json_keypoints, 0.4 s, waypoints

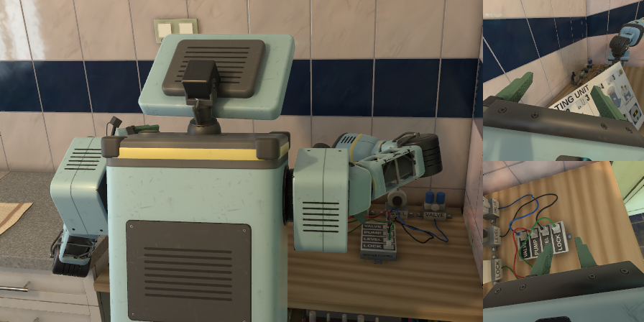R 452 -340 148, -2 -59 -81, -100 4 0, 42. L 506 252 346, 56 -83 -7, -78 -49 -40, 110. Base. Camera -1038 -292 956, 90 18 -39, 17 -98 -6
{"right": {"points": [455.0, -269.5, 245.3, 483.1, -341.5, 148.4, 421.0, -339.0, 148.5]}, "left": {"points": [438.9, 351.6, 354.3, 455.5, 220.6, 320.0, 556.2, 284.2, 371.9]}, "base": [0.0, 0.0, 0.000]}

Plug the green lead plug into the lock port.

{"right": {"points": [454.9, -269.5, 249.3, 483.0, -340.4, 151.5, 420.8, -337.9, 151.7]}, "left": {"points": [439.2, 351.5, 354.8, 455.8, 220.5, 320.4, 556.5, 284.1, 372.4]}, "base": [0.1, -0.1, 0.000]}
